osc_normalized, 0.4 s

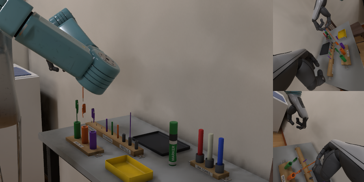R 404 10 1045, 9 5 -99, 88 46 10, 0, tips 18 38 106, 19 51 108, 6 44 65. L 412 215 1007, 7 -8 -99, -66 75 -11, 5, tips 18 -32 106, 18 -61 108, 6 -43 74. Base. Camera -284 -1341 1384, 54 80 -26, 83 -55 1

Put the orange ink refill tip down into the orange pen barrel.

[0.013, 0.006, -0.095, -0.020, -0.024, 0.000, 1.00, 0.000, 0.000, 0.000, 0.000, 0.000, 0.000, 0.000, 0.000, 0.000, 0.000, 0.000, 0.000, 0.000, 0.000, 0.000, 0.90, 0.000, 0.000, 0.000, 0.000, 0.000, 0.000, 0.000, 0.000, 0.000, 0.000, 0.000, 0.000]
